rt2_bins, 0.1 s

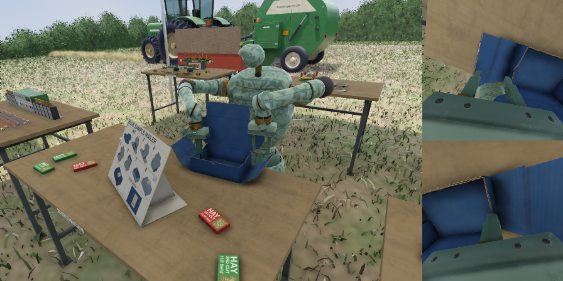R 630 -101 75, 0 10 -99, 7 -99 -10, 0. L 608 208 145, -1 0 -100, 14 -99 0, 50. Base. Camera 1502 523 623, -77 -49 -42, -52 85 -4

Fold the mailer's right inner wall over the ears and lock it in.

0 128 128 128 128 128 128 255 127 145 128 128 128 126 139 128 128 128
